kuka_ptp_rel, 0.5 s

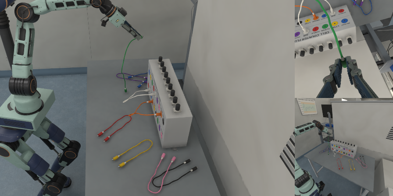R joints -96 27 -92 81 36 55 -12, 571 288 1286, 67 22 -71, -30 95 1, 13. Torso joints 307. Base. Camera 778 -1038 1972, -7 76 -64, 99 14 5

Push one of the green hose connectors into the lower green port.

PTP_REL {A1 -7.83, A2 6.53, A3 -17.83, A4 7.45, A5 11.46, A6 6.44, A7 -10.14}
GRIP(7.7)
